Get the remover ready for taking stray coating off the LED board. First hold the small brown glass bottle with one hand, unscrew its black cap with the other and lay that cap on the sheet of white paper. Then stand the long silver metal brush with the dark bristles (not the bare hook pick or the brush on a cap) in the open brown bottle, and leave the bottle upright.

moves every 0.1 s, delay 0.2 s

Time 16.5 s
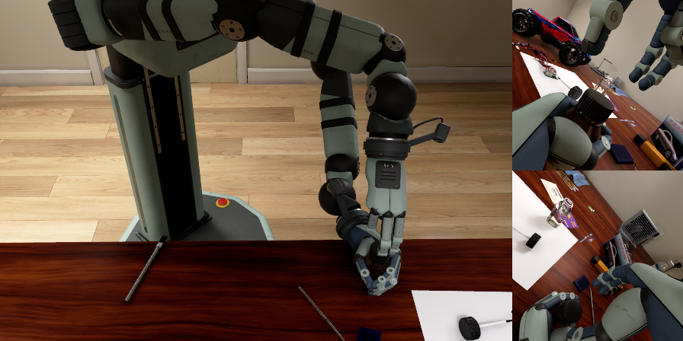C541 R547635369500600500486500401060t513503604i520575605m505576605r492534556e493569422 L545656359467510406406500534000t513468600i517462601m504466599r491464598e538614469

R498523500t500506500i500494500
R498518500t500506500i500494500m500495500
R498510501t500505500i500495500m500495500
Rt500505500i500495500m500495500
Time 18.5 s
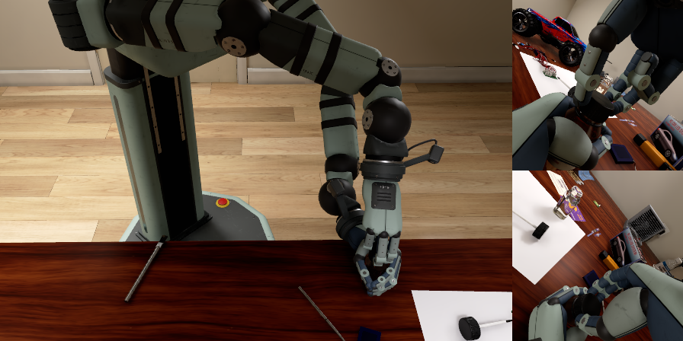C541 R547645369500600500486500401024t513520604i520556605m505556605r492534552e493575422 L545656359466510406406500534000t513468600i517462601m504466599r491464598e538614469

Rt503529489m499486494r500500498
hold
Rr500500498
hold
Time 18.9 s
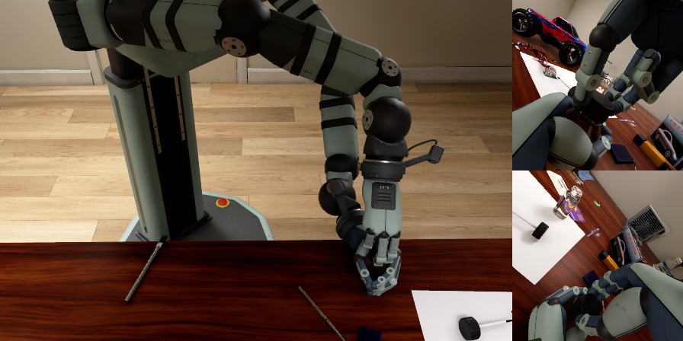C541 R547645369500600500486500401024t513520604i520556605m505556605r492534550e493575422 L545656359466510406406500534000t513468600i517462601m504466599r491464598e538614468

hold
Rr500501499
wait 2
R498498501
Rr500501499
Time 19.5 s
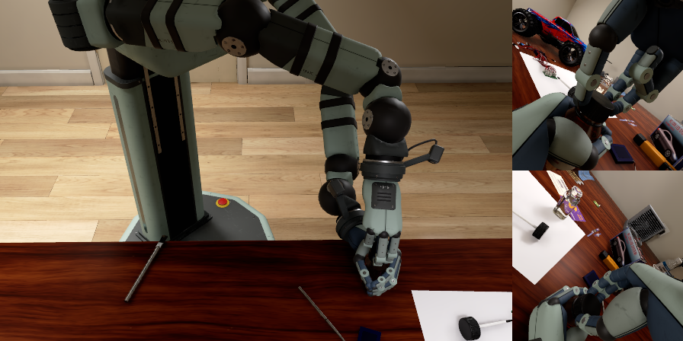C541 R547645369500600500486500401023t513520604i520556605m505556605r492535548e493575422 L544656359466510406406500534000t513468600i517462601m504466599r491464598e538614469

hold
hold
R497499500500493500500
R498499500500485500500
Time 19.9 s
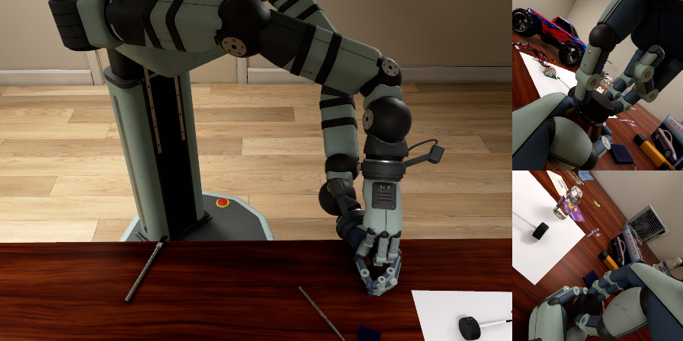C541 R548645369500600500486500401023t513520604i520556605m505556605r492536547e494576422 L545656359466510406406500534000t513468600i517462601m504466599r491464598e538614469

R498498500500482500500t502530488i498484495m500486494
R498498501500481500500t501534485i498482494m500484493
R499498501500482499500t500537482i498480492m500483492
R500498502500483499500t499538481i498478491
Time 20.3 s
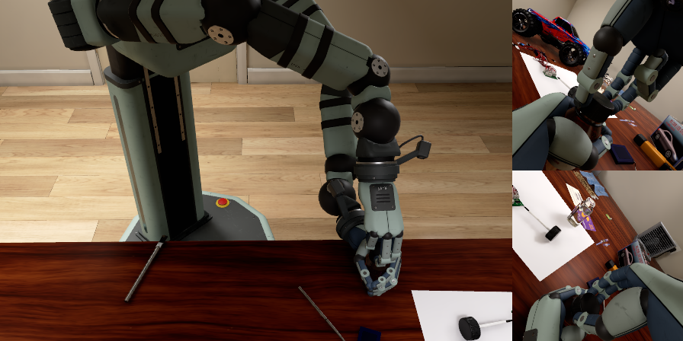C541 R547645368499600500507500400023t517520604i519556605m505555605r492536547e489567416 L545656359467510406406500533000t513468600i517462601m504466599r491464598e538614468

R501498502500484500500t497538481
R501498502500485500500t494538481 Lt504476489i498522485r500501499
R501498502501490499500
hold
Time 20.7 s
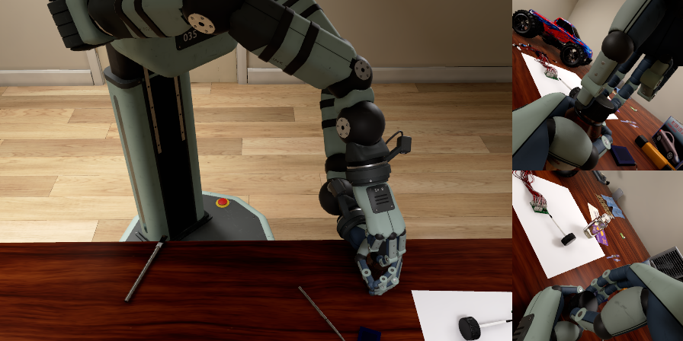C541 R547645368499600499530499405022t523521604i523556605m506553605r492536547e484561410 L545656359467510406405500533000t513468600i517462601m504466599r491464598e538614469

Rt490539481i495479492 Li498521486
Lr500500501
Rt493532487i496484495m499489495
R500498502t496511498i499494499m500496499
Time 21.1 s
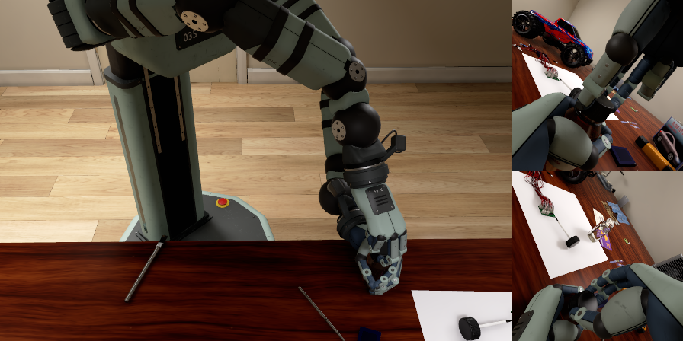C541 R547645368500600500535500406022t523520604i522556605m506553604r492536547e482559408 L545656359468510406405500532000t514468600i517461601m504466599r490464598e538614469

R498499501t500499500i501500500m501500500 Li498522485r501502499
R498499501500499500500i501500500m501501500
Rt499499500 Li497524482r501503498
Ri500501500m500501500
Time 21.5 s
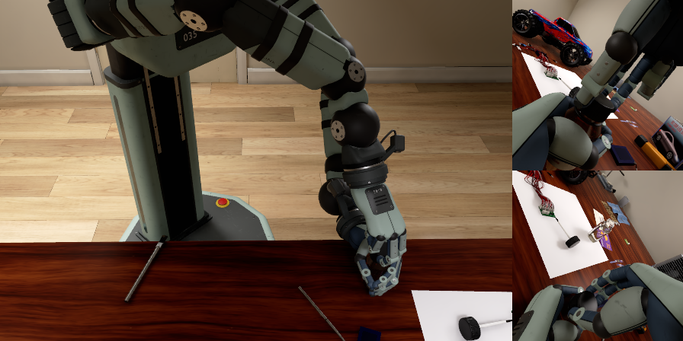C541 R547645368500600500535500406024t525519604i522558606m505554605r492536547e482559408 L545656359467510406406500533000t514468600i517461601m504466599r491463599e538614469

Rt499498499i500503499m500503499
R499499501t496495499i500506499m500508499r500499502 Li497523484r500502498
Rt493495500i499505499m500509499r500499504
Rt492498501i498503500m500506500r500499504
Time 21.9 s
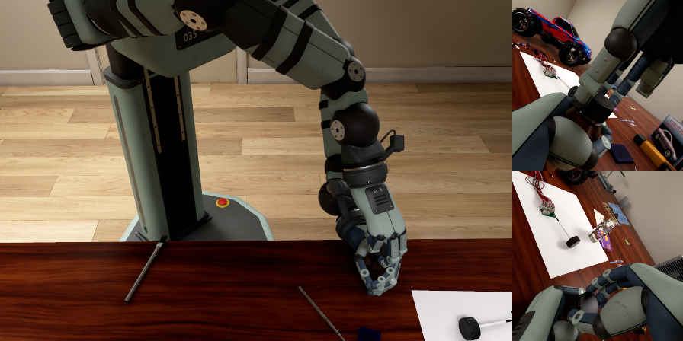C541 R547645368500600500536500407029t523517604i523559605m505557605r492536547e482559408 L544656359466510406406500534000t513468600i517462601m504466599r491464598e538614469

Rt494500501m500502501r500499505 Lr500499500
Rt496501501r500499504
R500500500i499500500r500500503
Rt498501500m500499500r500500502
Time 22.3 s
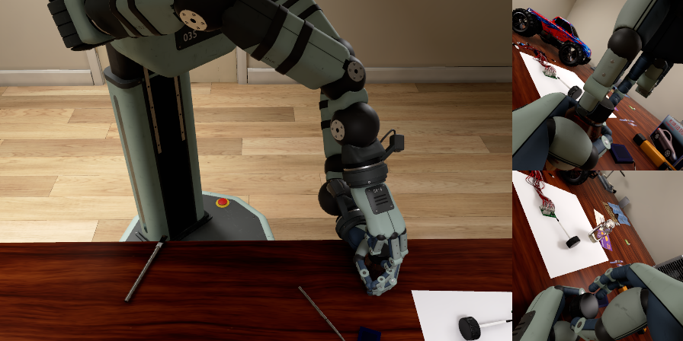C541 R547644368500600500536500407038t515514605i521564605m506565605r492534553e482559408 L544656359466510406406500534000t513468600i517462601m504466599r491464597e538614469

hold
Lt501476488i497524483r500498502
hold
Rt500504500i500497500m500497500
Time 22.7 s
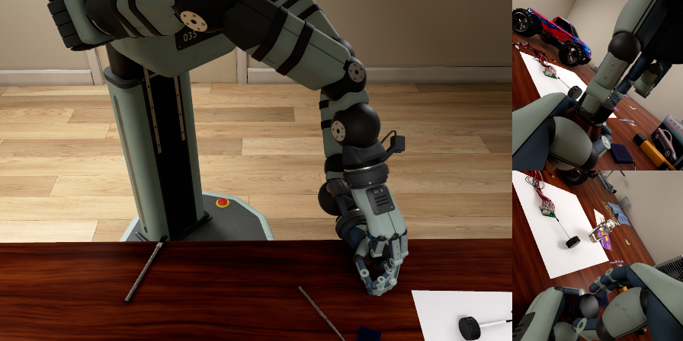C541 R547645368500600500536500407036t513515605i520564605m506564605r492534555e482559408 L544656359466510406406500534000t513468600i517462601m504466599r491463597e538614469

Rt500505500i500496500m500495500
Rt500505500i500496500m500495500 Lr500501500
R499499501t500500499i500496500m500495500
Ri500496500m500495500
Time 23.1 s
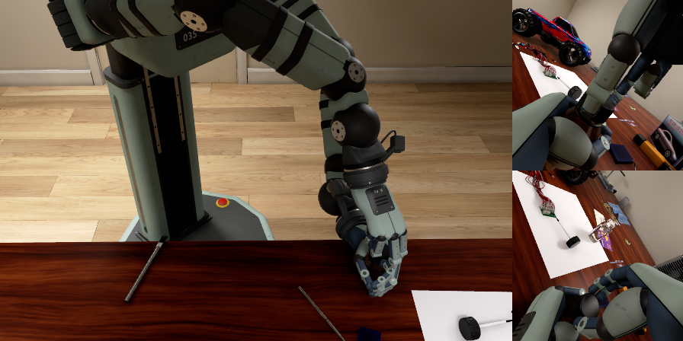C541 R547645368500600500536500407031t513517605i520561605m506560605r492534555e482559408 L544656359467510406406500534000t512468599i517462601m504465599r491461599e538614468

Rt500499500i500496500m500495500 Lt504476489r500502499
Ri500496500m499500500
Rt501508499m500496498
Rt502528492i498489497m499488495r500500498
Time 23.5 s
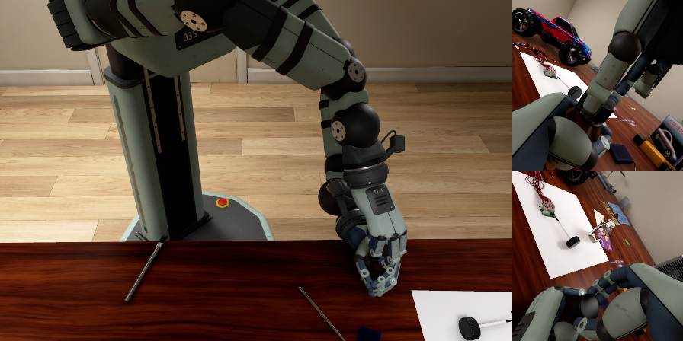C541 R547645368500600500536500407028t513516604i520557605m506556606r492534555e482559408 L544656359467510406406500534000t512468599i517462601m504465599r490462599e538614469

Rt504536486i498484494m499483492 Lr500503499
Rt503533487r500500497 Li498523484
Rt503534486i497482493m500482492
Rr500500498 Li498523483r501503499
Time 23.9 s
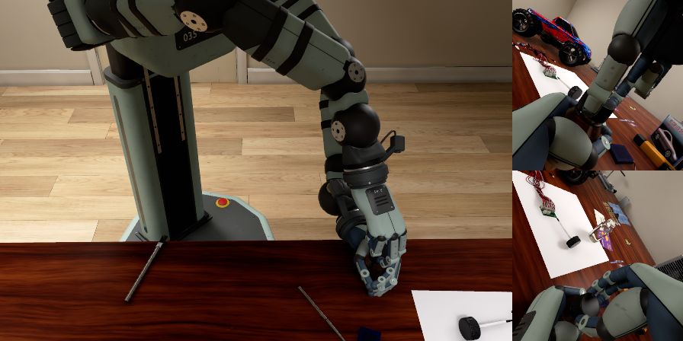C541 R547645368500600500536500407023t513520604i521556605m504554605r492534554e482559408 L545656359467510406406500534000t513468600i517462601m504465599r490463599e538614468

Rr500500498
hold
Rr500500498 Li498523484r501504498
hold
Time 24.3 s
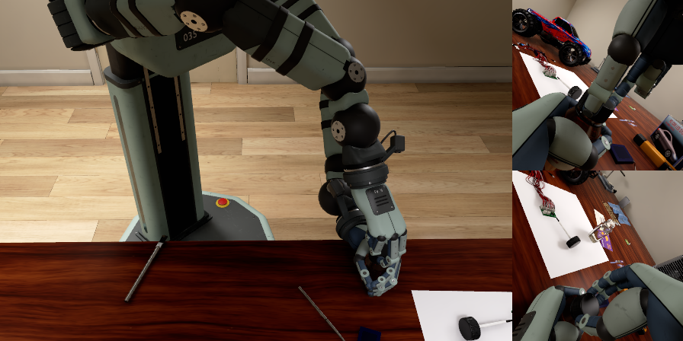C541 R547645368500600500536500407023t513519604i520556605m505554605r492534551e482559408 L545656359466510406406500534000t512468600i517462601m504465599r490463599e538614468

R498499501t501518495i499491498m500491497
R497499501t500501500i500499500m500499500r500500501
R496499500t500499500i500501500m500501500
Li498523484r501504497
Rt499500500i499500500
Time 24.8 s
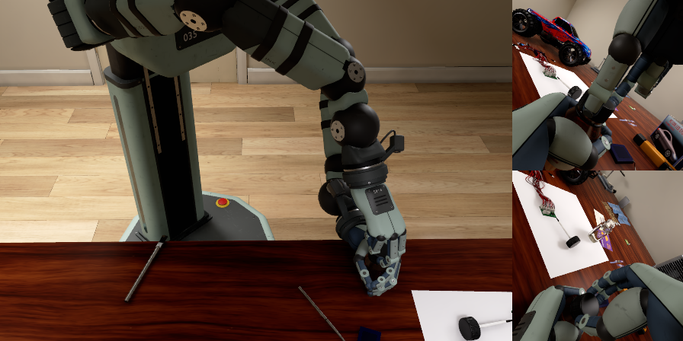C541 R547645368500600500536500407025t513519605i520557606m505555606r492534550e482559408 L544656359466510406406500534000t513468600i517462601m504465599r491464599e538614468

Rt499499500i499500500m500501500
R499499501t500496499i499504499m500505499 Lt502475488r499497502
Rt500502500i500499500m501498500r500500505
Rt500502500i501500500m501495500
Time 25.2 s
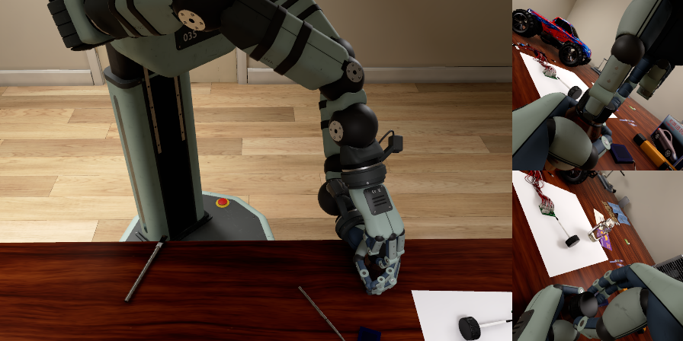C541 R546645368500600500536500407028t513517605i520559606m505556606r492534550e481558407 L544656359467510406406500533000t513468600i517462601m504466598r492466597e538614468

Rt500501500i501501500m500495500
Rm500497500
Rt501518496i499491498m499492497r500500499
Rt502528491i498485496m499488494r500500497
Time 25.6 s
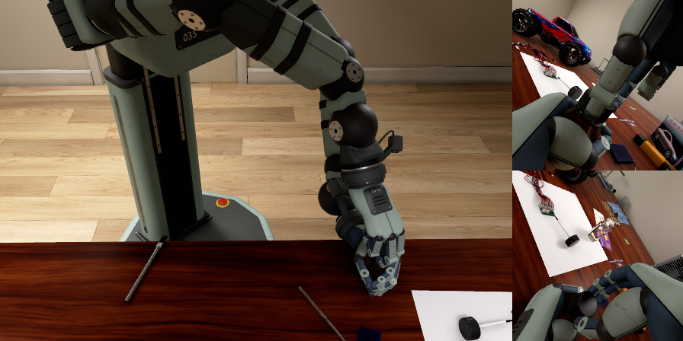C541 R546645368500600500536500407028t513517605i520560605m506555606r492534555e481558407 L544656359467510406406500534000t512468600i517462601m504465599r491462599e538614469

Rt502526492
Rt504528489i498485495m500487493r500500498
Rt505533486i498482494m500485492r500500498
Rt505535484i498481494m500484492r500500498
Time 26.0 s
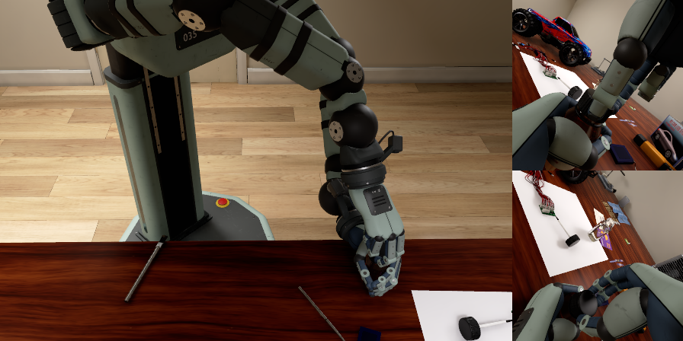C541 R546645368500600500536500407022t512521604i520558605m504553605r492534553e481558407 L545656359467510406406500534000t512468600i517462601m504465599r491462599e538614469

Rt506537483i497478493m499481491r500500498
Rt506541478i496476491m499479489r500500498
Rt507544473i496474489m497477487r500500498
R501499502500498500500t507547470i498473488m497476486r500501498
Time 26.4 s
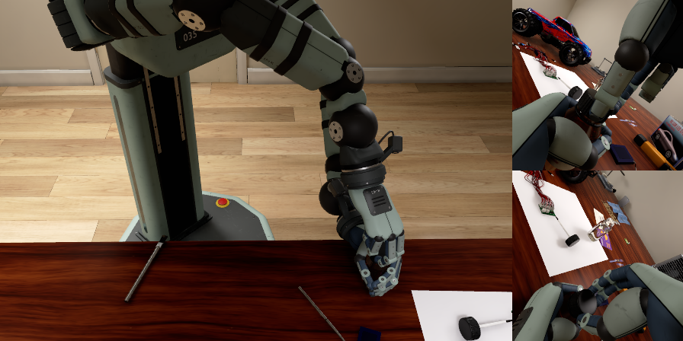C541 R546645368500600500535500406021t513522604i521557605m506552605r492534551e481558407 L545656359467510406406499534000t512468600i517462601m504465599r491462599e538614469

R500498502500495500500
R501498502500492499500i497472487m499479486
R502498502500491499500i495471486m499485490r500501499
R503498503501491500500t512541471i494469486m499489494
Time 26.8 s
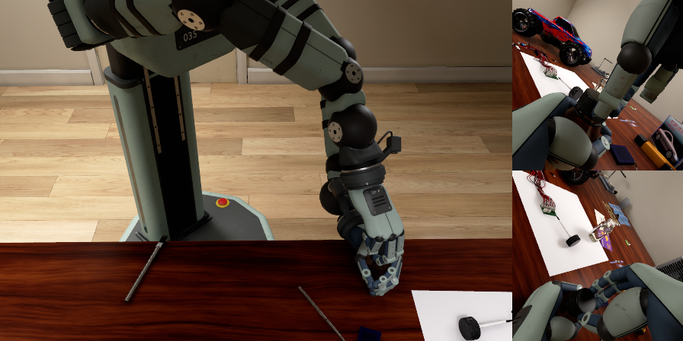C541 R546645368500600499538499408015t512524603i521557605m504545603r492535548e481558407 L545656359467510406406499534000t512468600i517462601m504465599r491462599e538614469

Rt509532476i496477489m499484492
R502500508501497500500t508531476r499501499
Rt508532475i496481490m498481491 Lt504476488r500502499
R501501508t508533474i496480489m498481490 Lt503475488r500501499
